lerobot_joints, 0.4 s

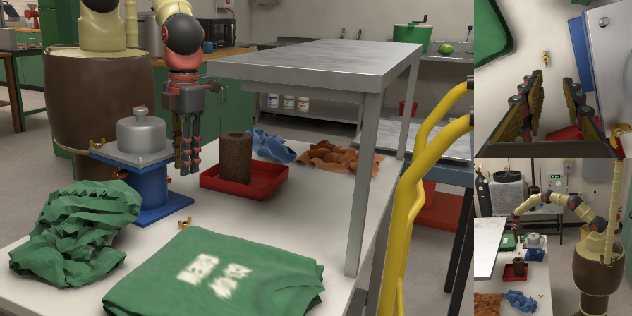R joints 26 55 21 52 0 53 77, 715 -338 153, -2 1 -100, -97 23 2, 28. Torso joints 363. Camera 1329 -1020 483, -54 78 -33, 82 57 3
{"j1.pos": 26.4, "j2.pos": 54.7, "j3.pos": 21.3, "j4.pos": 51.9, "j5.pos": 0.3, "j6.pos": 52.9, "j7.pos": 76.9, "grip.pos": 21, "t1.pos": 363.3}

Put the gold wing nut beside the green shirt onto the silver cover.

{"j1.pos": 26.9, "j2.pos": 64.9, "j3.pos": 19.6, "j4.pos": 44.7, "j5.pos": -0.1, "j6.pos": 51.1, "j7.pos": 72.3, "grip.pos": 21, "t1.pos": 363.4}
